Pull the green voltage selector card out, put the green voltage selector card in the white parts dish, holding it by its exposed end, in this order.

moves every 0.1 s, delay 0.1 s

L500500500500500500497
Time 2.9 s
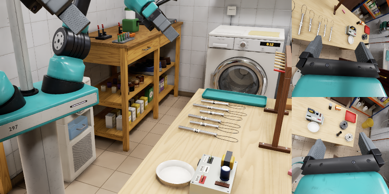C523 R471515384570560461492453412094 L524541499560555442466452419094

L501502494501501500500
L502504485502501499494
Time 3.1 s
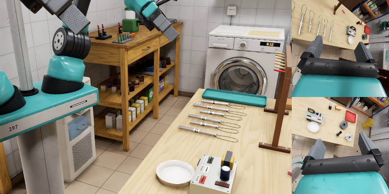C523 R471515384570560461492453412094 L524542498560555442465453419091

L503508474503502498500
L504511465505503498493
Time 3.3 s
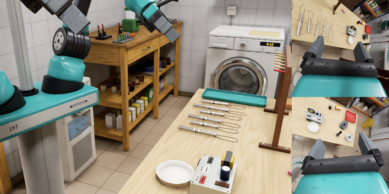C523 R471515384570560461492453412094 L525543493560556443464455418085

L505515458506503498500
L505518455506502497492
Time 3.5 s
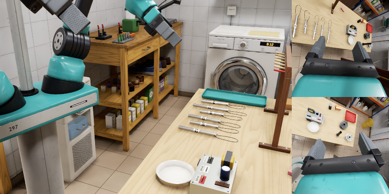C523 R471515384570560461492453412094 L526545486559557444462458417078

L506520455506502497500
L506521455507502497493
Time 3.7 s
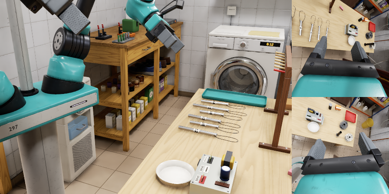C523 R471515384570560461492453412094 L527550476560559445460463416070

L506522455507501497500
L506524455507501496493
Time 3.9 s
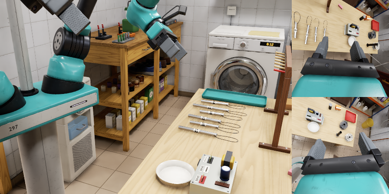C523 R471515384570560461492453412094 L529556464561561449458470414063

L506526457506501496500
L506527457506500497493
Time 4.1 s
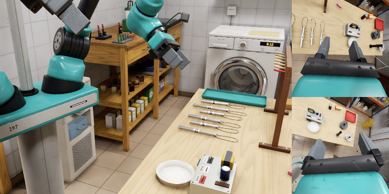C523 R471515384570560461492453412094 L530560457562561451457474414056

L505528457506500497500
L505528459506499496493
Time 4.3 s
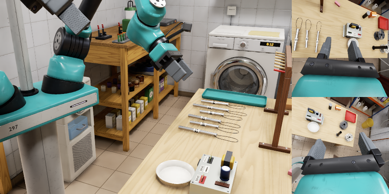C523 R471515384570560461492453412094 L532567445563563455456481412049

L506529460506499496500
L505530460506499496494
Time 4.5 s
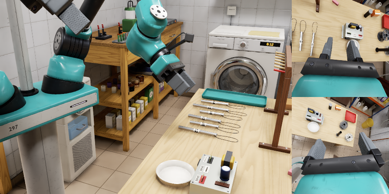C523 R471515384570560461492453412094 L533572439565563457456485411042

L505533460506498496500
L505533461505498496500
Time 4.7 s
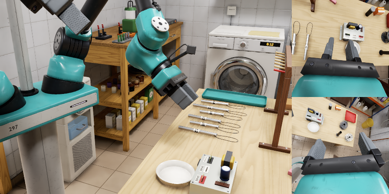C523 R471515384570560461492453412094 L534581428568563462457492410036

L505530466504498496500
L504526471503498496500
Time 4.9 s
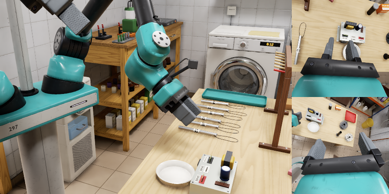C523 R471515384570560461492453412094 L535586422570562465458495409036

L503520477502498497500
L503513485502499498500
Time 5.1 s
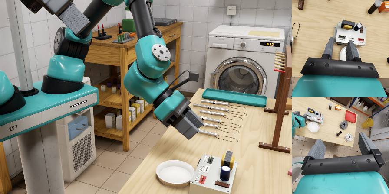C523 R471515384570560461492453412094 L536592416572561467460498409036

L502508491
hold
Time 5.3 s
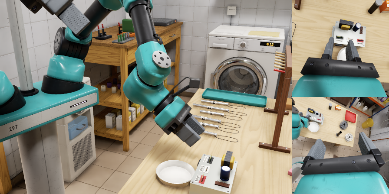C523 R471515384570560461492453412094 L537594413573561469460500408036

hold
hold
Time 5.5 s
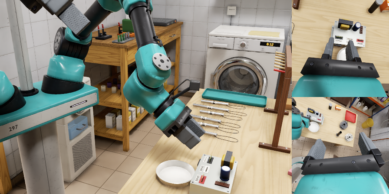C523 R471515384570560461492453412094 L537594412573561469460500408036

hold
L507504497
L515508494500499500500
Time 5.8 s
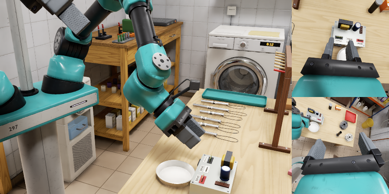C523 R471515384570560461492453412094 L537594412573561468460500408036

L519512493
L519513492
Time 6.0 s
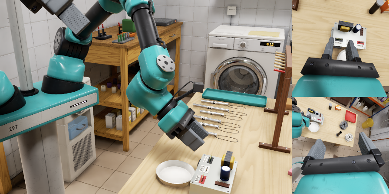C523 R471515384570560461492453412094 L541596411573561469461500408036

L516513494
L511512496
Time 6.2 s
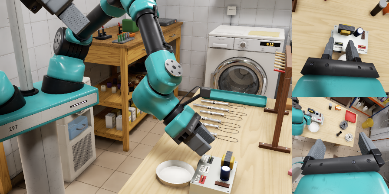C523 R471515384570560461492453412094 L544599409573561469461500408036

L505508497
L502506499500499500500
